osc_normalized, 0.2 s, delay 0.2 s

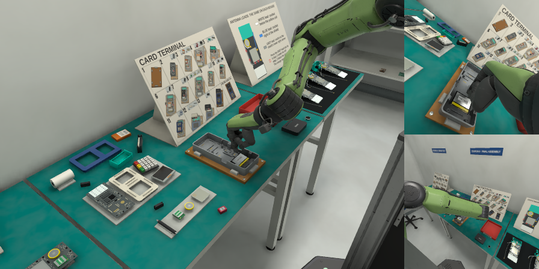R 249 -426 876, 2 -6 -100, 24 -97 7, 0, tips 22 44 80, 17 46 124, 6 44 75, -10 40 66. Base. Camera 783 102 1443, -50 -65 -57, -79 61 0

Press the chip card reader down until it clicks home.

[0.003, 0.003, -0.053, 0.014, 0.005, 0.000, 1.00, 0.000, 0.000, 0.000, 0.000, 0.000, 0.000, 0.000, 0.000, 0.000, 0.000, 0.000, 0.000, 0.000, 0.000, 0.000]
